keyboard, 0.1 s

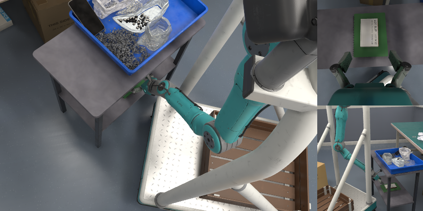R 153 1344 650, -48 74 47, 70 0 72, 96. Camera 1726, 18 91 36, 98 -19 0

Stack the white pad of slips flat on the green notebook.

> d4 r3 s4
